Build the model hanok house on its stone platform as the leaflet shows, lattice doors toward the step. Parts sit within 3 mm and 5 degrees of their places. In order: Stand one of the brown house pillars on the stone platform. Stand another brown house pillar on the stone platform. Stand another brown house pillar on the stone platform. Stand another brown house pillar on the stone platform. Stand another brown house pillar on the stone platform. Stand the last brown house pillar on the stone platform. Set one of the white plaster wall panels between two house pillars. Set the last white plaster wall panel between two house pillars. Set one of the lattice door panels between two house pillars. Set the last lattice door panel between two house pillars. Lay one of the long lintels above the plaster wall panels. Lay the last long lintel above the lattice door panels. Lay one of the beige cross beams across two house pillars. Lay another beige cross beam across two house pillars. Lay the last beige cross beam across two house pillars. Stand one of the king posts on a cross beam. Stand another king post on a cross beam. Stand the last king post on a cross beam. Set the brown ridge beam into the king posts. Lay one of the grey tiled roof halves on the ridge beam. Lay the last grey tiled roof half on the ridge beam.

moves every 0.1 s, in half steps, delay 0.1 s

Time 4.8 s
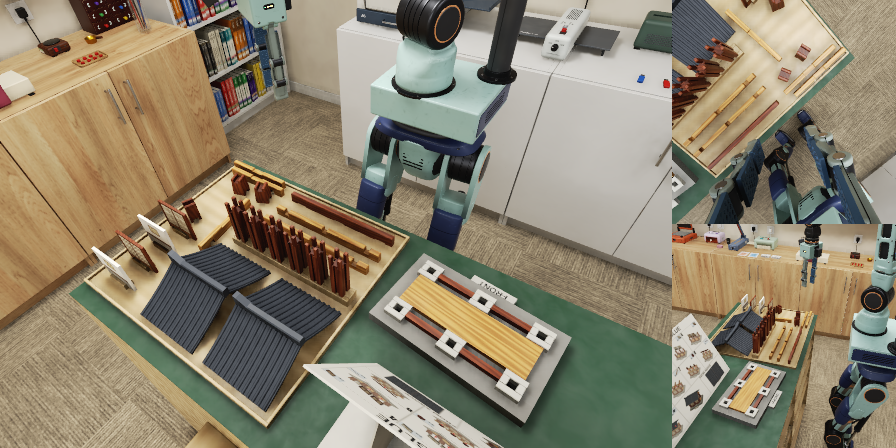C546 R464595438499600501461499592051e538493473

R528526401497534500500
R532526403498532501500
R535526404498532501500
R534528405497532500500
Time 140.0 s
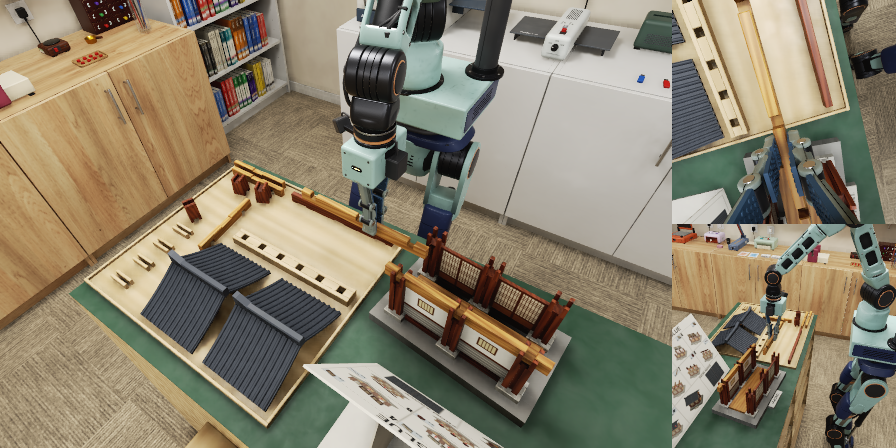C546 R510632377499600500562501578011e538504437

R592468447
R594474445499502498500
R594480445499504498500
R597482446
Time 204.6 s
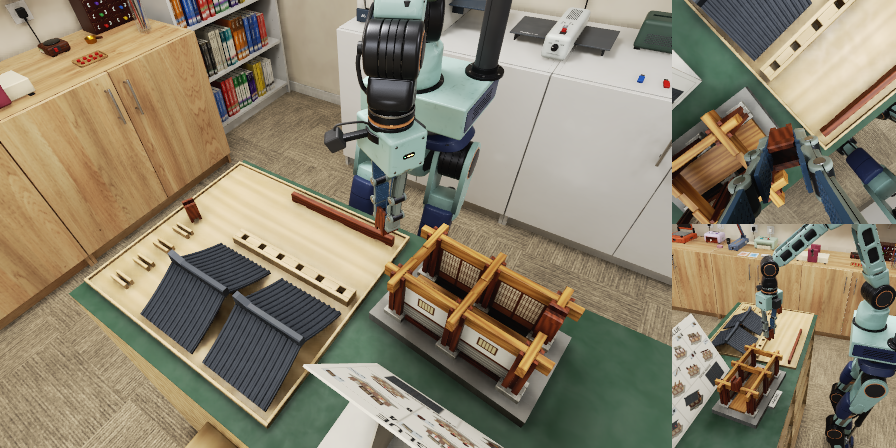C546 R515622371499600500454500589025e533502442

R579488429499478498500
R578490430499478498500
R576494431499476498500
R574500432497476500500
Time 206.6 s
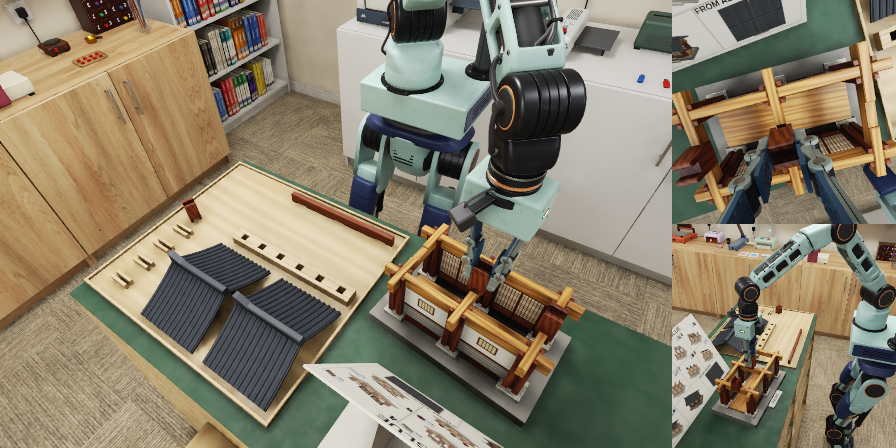C546 R547627343500600499426500567025e542516421

R500508500
R500510500
R500510500
R500508500
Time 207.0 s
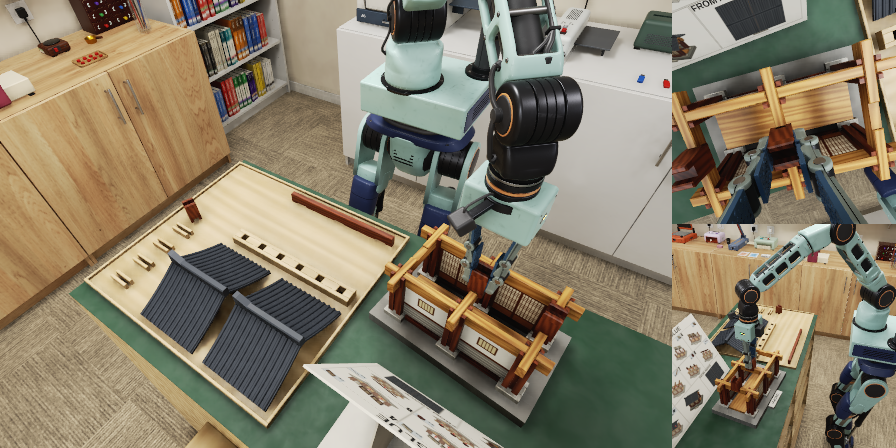C546 R547629343500600499426500567025e542517420

hold
hold
hold
R500500500500500500517
hold
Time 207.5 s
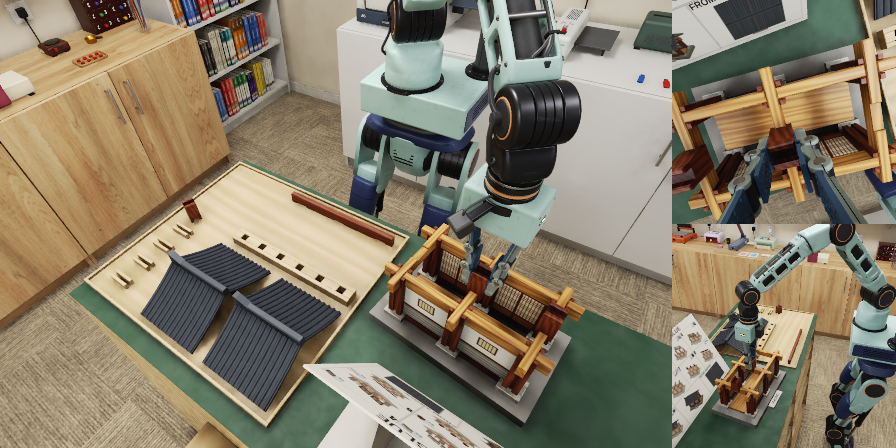C546 R547630343500600499426500567025e542517420

hold
hold
hold
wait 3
R499474498
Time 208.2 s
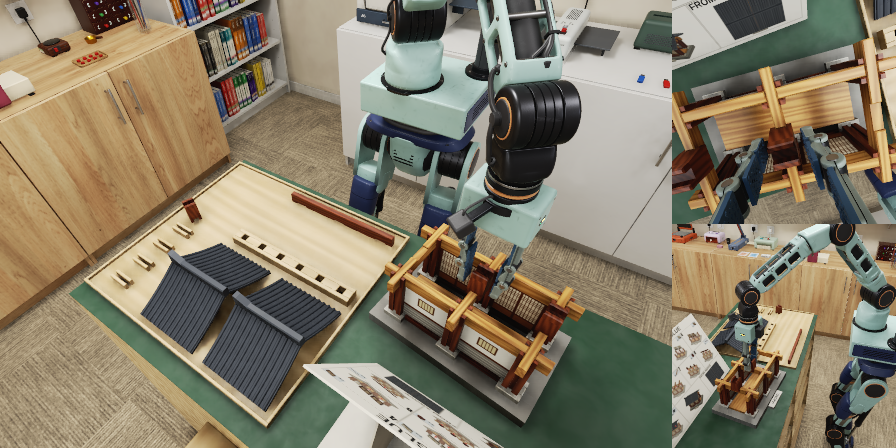C546 R547630343500600499426500567042e542517420

R499448498
R492444506500498500500
R478456514500494500500
R455470526502484499500
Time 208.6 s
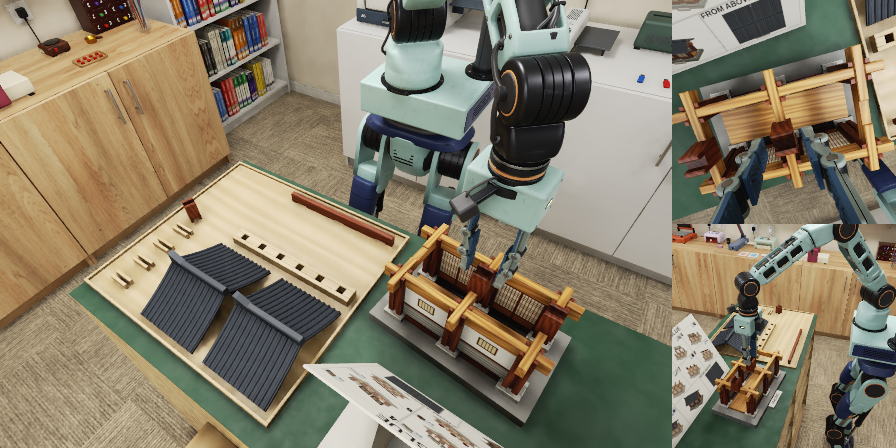C546 R546621343500600499426501567042e541514423

R433482540503476500500
R418492548500474500500
R409498552500474500500
R408502553500476500500
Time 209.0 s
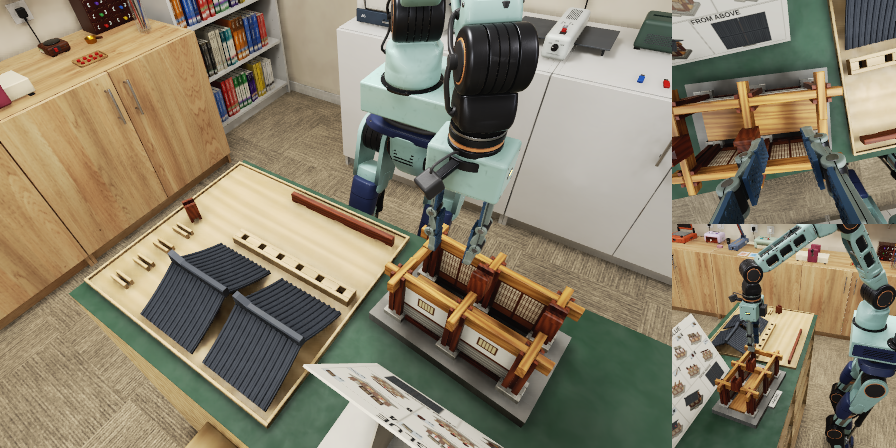C546 R533617351500600499416500554042e535509430

R406504555501476502500
R406506555501476502500
R406508555501478502500
R409510552500478500500
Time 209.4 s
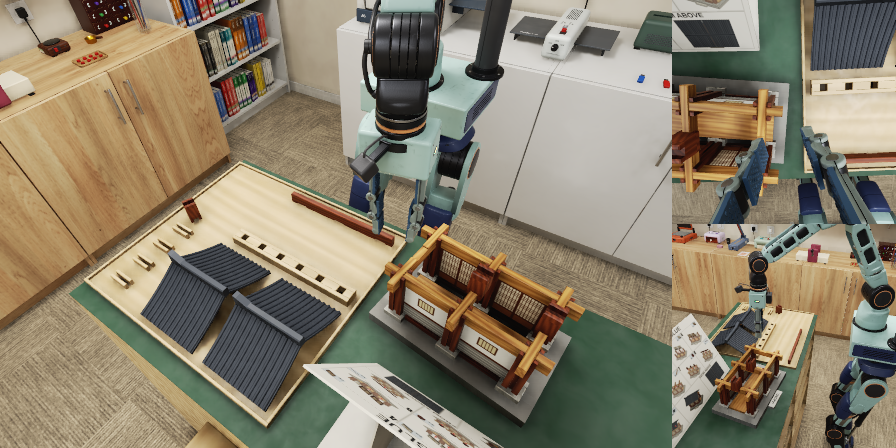C546 R512618363500600499408500538042e527505438

R408512553500478500500
R406514555501480502500
R408514553501480502500
R408514553501478502500
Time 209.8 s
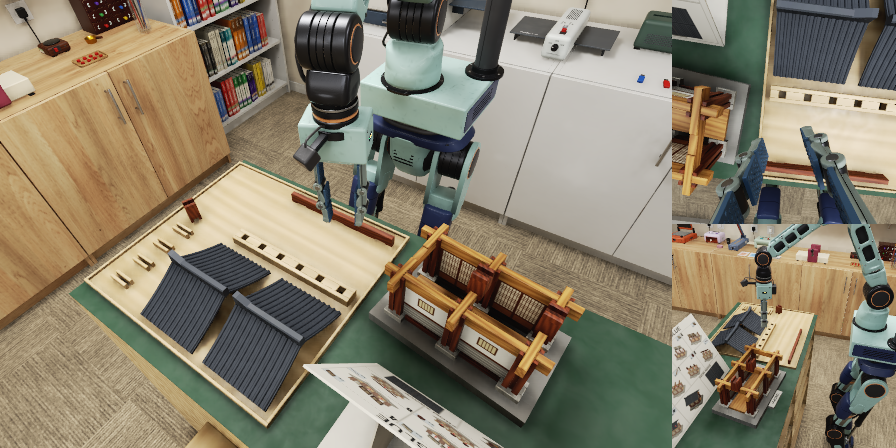C546 R492620374500600499403500523042e520503443

R408516553500478500500
R408518553500480500500
R408518553501480502500
R408518553501480502500
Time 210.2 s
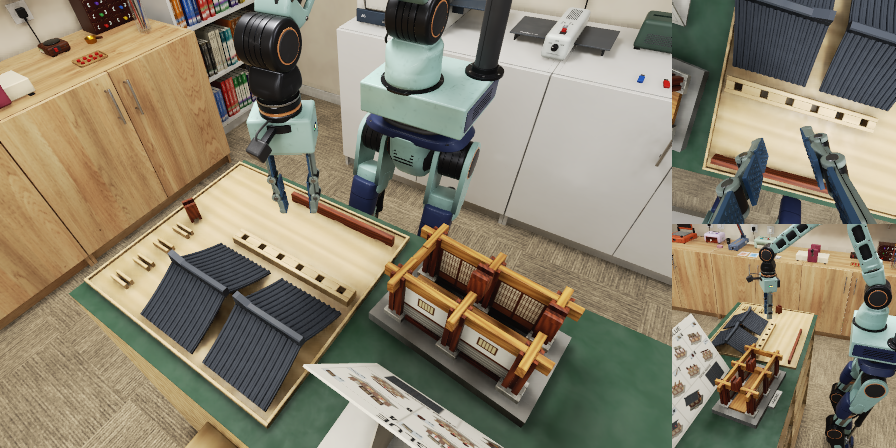C546 R471624386500600499400500507042e512504446

R408518553500480500500
R408520553498478501500
R409522552500478503500
R409522552501478502500
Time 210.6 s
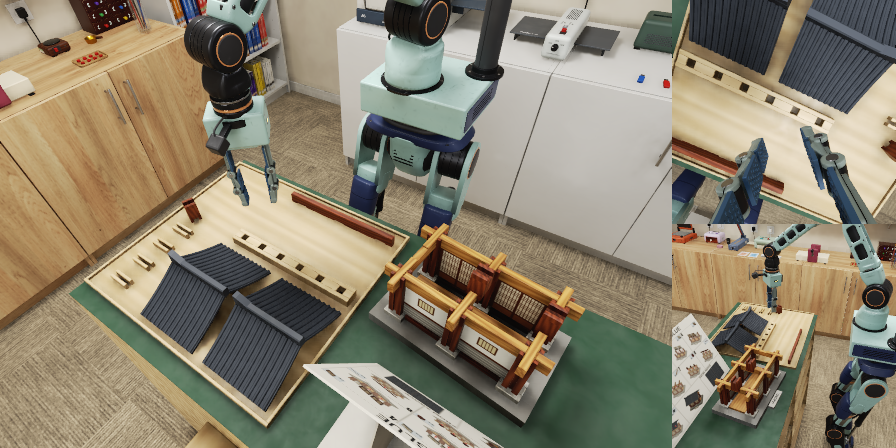C546 R451628398500600500400500491042e502508449

R409524552500480500500
R409526552498478501500
R409528552500478503500
R409528552500478503500
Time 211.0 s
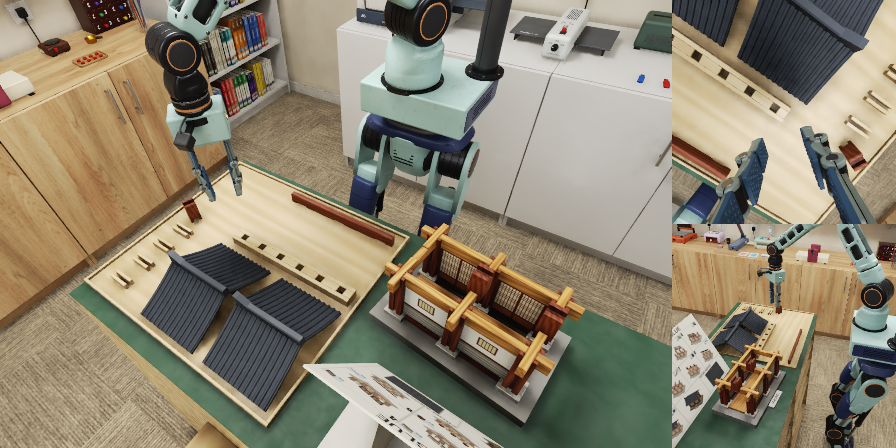C546 R431633409501600500403501474042e489514452

R412532550500476503500
R417536549500474503500
R425538543498476501500
R442540533498482501500
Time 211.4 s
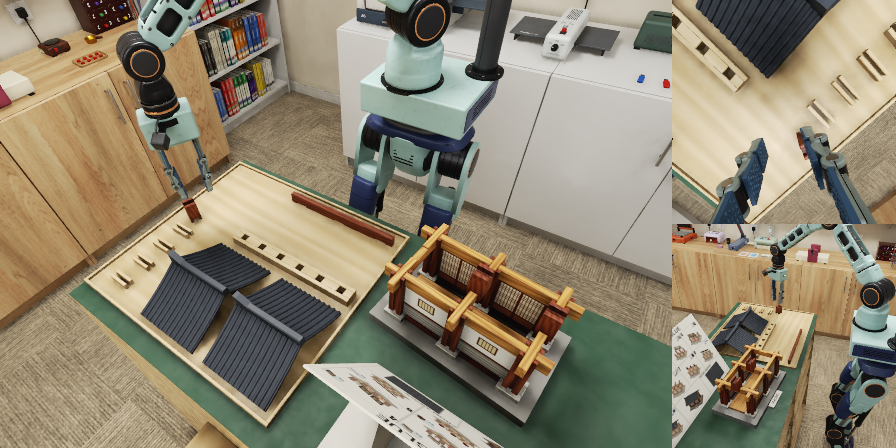C546 R412640420500600500410500457042e477523456

R464536522500488503500
R483522510
hold
hold
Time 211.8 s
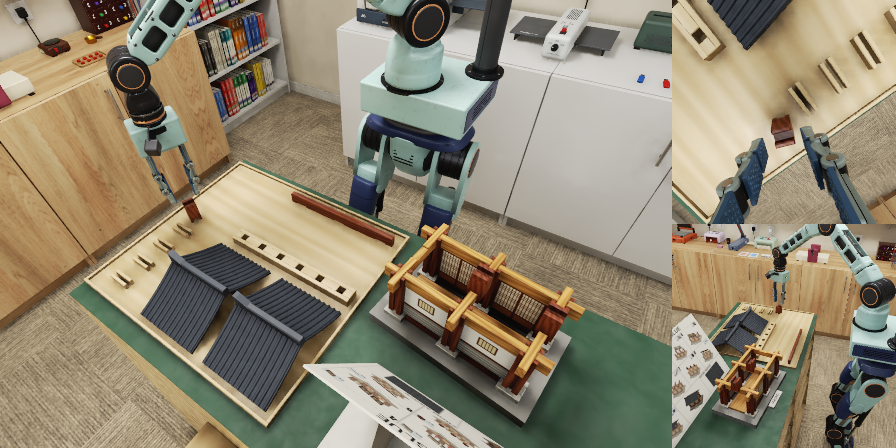C546 R403647426500600500415500448042e469531458

hold
hold
hold
hold
R503516500
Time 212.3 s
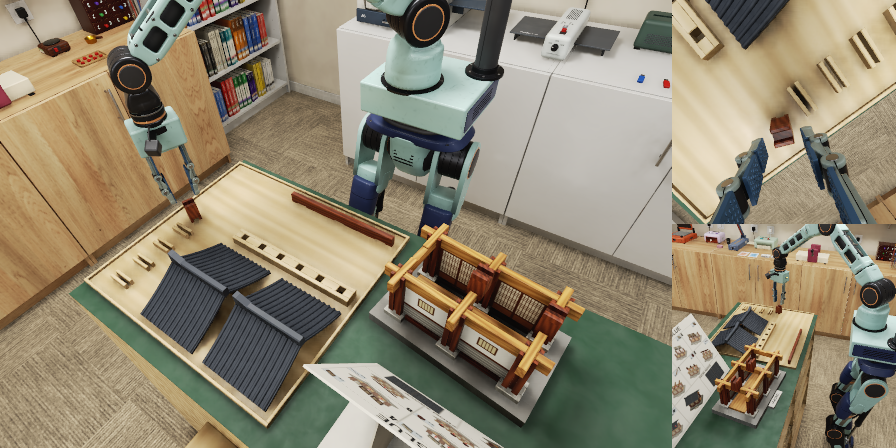C546 R403647426499600500414499448042e470530458

R504534502502500499500
R503546500
R500548500
R500540500
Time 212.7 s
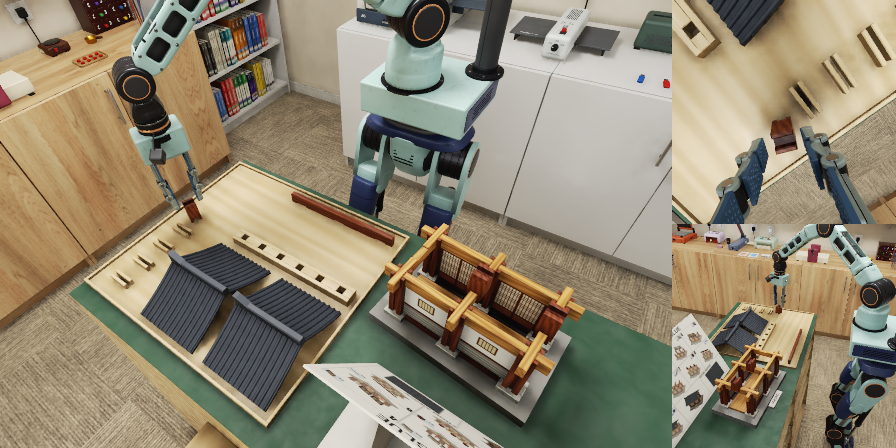C546 R403654426500600501414500448042e468533457

R500528500
R500514500
R500506500
hold
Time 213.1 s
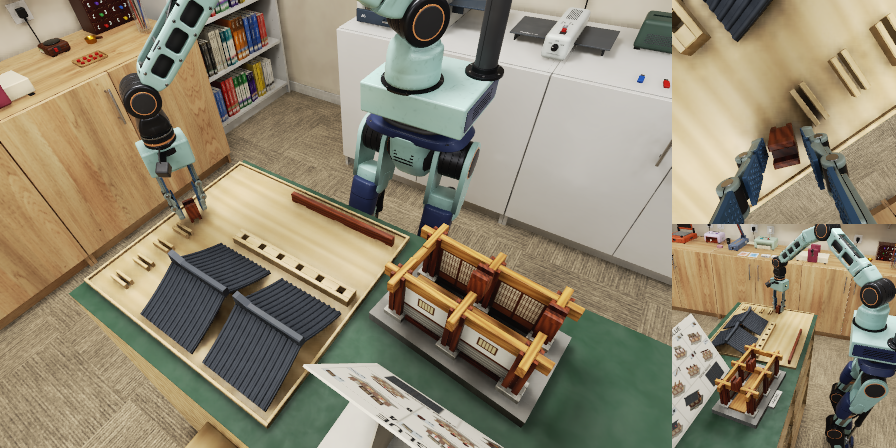C546 R403660426500600501414500448042e466537457

R501500502500500500472
R500498500
hold
hold
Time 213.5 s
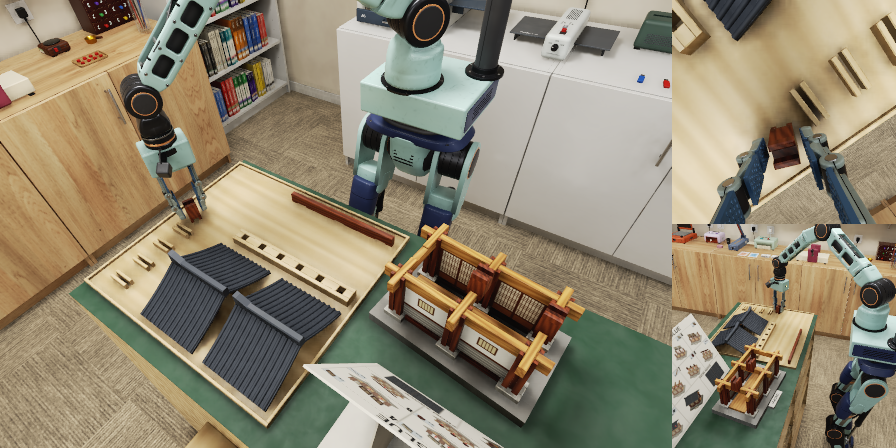C546 R403660426500600501414500448036e466537457

hold
hold
hold
hold
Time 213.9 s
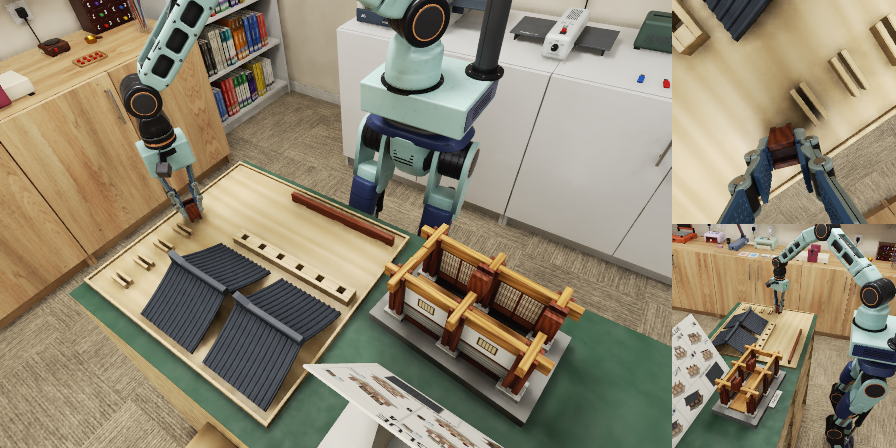C546 R403660426500600501414500448025e466537457

R504478499
R509456496500502500500
R530446483500512500500
R553450471500520500500
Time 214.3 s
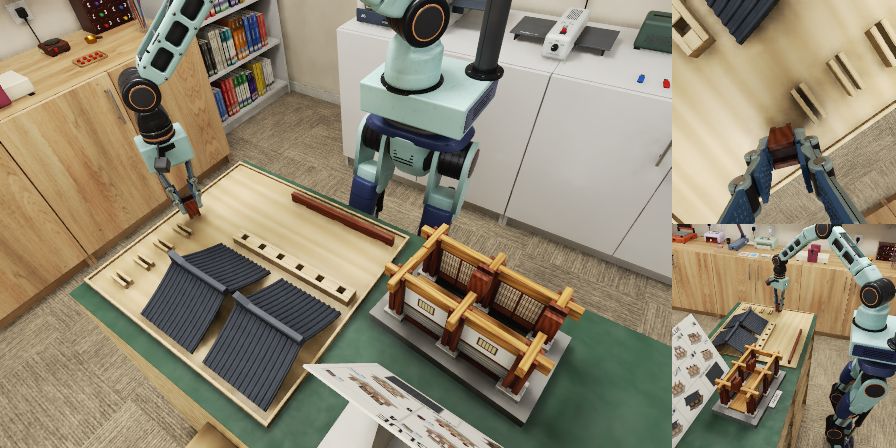C546 R404655426499600500414500449025e468534457

R571452462500526500500
R583454458502528499500
R590458453502528499500
R593462451500528497500
